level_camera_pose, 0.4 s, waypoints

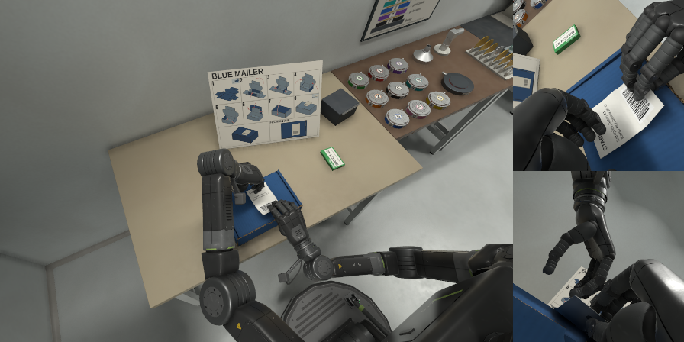R 60 787 323, -47 42 77, -23 -91 36, 0, tips 16 43 123, 21 55 125, 4 53 125, -12 51 121, -27 52 109. L -18 758 367, -12 99 -7, -87 -14 -47, 40, tips 15 -19 124, 21 -74 125, 4 -74 126, -12 -75 122, -28 -76 109. Base. Camera 885, 1 86 51, 100 -1 0
R515697331453542577477409536000t500500500i500500500m500500500r500500500l500500500 L495690342488599493413486453040t500500500i500500500m500500500r500500500l500500500 B500500500

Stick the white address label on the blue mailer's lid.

Rt502509496i500493497m500495498r499501500 L500697344488599493413486452040l501500500
